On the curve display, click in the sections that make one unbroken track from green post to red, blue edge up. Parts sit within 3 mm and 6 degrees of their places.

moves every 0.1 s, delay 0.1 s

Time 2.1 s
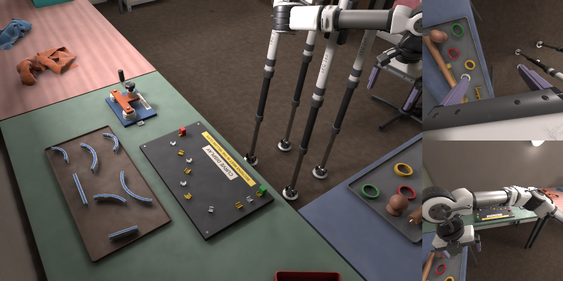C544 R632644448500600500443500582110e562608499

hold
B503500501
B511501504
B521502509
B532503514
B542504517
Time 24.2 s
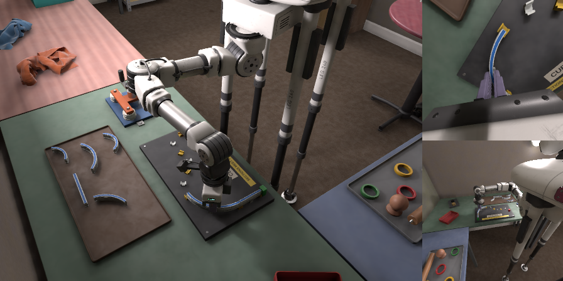C544 R506694385500600500511500599007e453636458

hold
R500500500
R500499500
hold
hold
R500499500500500500519
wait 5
R499501500
hold
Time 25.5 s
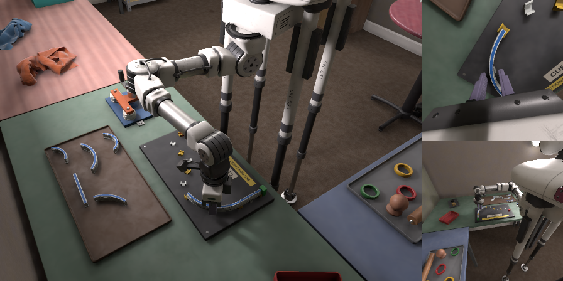C544 R506694385500600500511500599026e453636458

hold
hold
R501496501
R500491501
R494488501
R486487501
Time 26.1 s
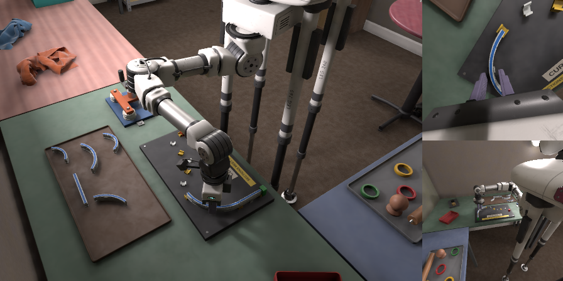C544 R505691385500600500511500599026e453634459

R475487502
R464488503500501500500
R453490504e488500524
R446491505500501500500e488502525
R441493506
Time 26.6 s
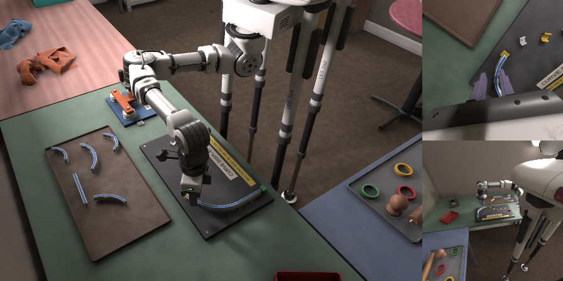C544 R487685387501600500512500599026e448633469

R440493506
R440495506500501500500
R441496506
R444499506500501501500
R449500505500501501500
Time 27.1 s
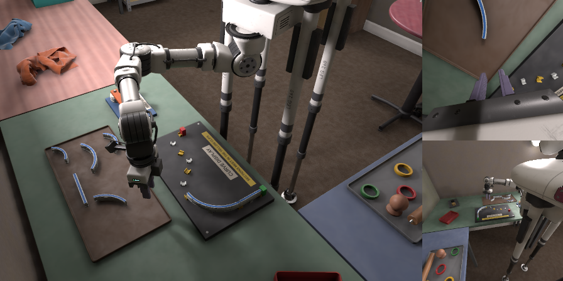C544 R456682390501600500513500599026e444633480

R457502504
R467503503
R479504502
R488505501
R495504500
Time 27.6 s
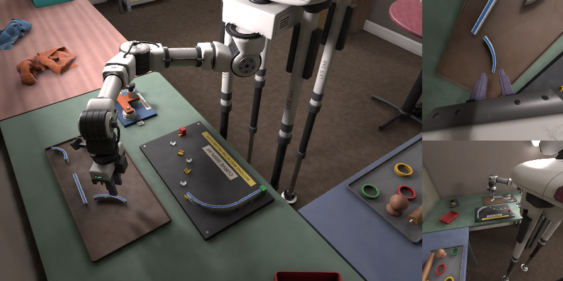C544 R438684392501600500514500599026e444634482

hold
hold
hold
hold
R497502502
R494505504500501500500
